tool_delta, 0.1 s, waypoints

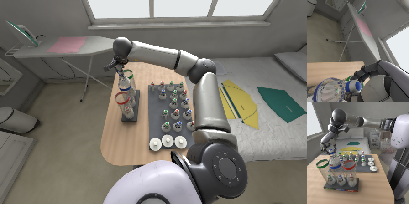R -177 384 432, 0 100 0, -60 0 80, 21, tips 13 20 105, 21 53 106, 5 55 105, -9 34 53. Base. Head -21 57. Camera 734, 0 84 54, 100 0 0

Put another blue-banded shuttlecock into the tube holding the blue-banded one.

R502501508499500500486t500504500i500498499m500499500r500500500 B500500501 E502499
